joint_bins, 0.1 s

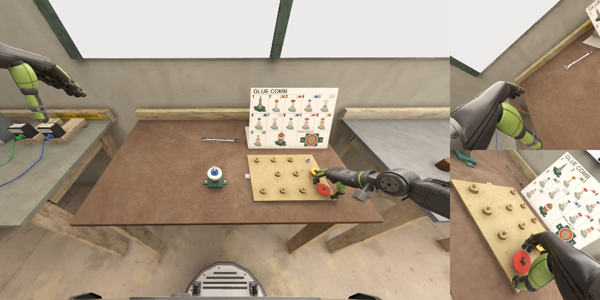R joints 69 89 -94 108 88 -28 -10, 411 -401 22, 2 0 -100, 90 44 2, 61, tips 15 9 124, 24 85 125, 6 85 125, -10 40 66, -21 39 60. L joints 106 75 -63 103 86 -97 27, 433 391 381, 0 0 -100, -100 0 0, 96, tips 15 12 123, 21 -106 124, 4 -106 125, -13 -107 122, -28 -104 102. Torso joints 454. Base. Head 0 46. Camera 102 0 562, 70 0 -72, 0 -100 0

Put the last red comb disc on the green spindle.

128 128 128 128 128 128 128 136 128 128 128 128 128 128 128 128 128 128 128 128 128 128 128 128 128 128 128 128 128 128 255 128 128 128 128 128 128 128 128 128 128 128 128 128 128 128 128 128 128 128 128 128
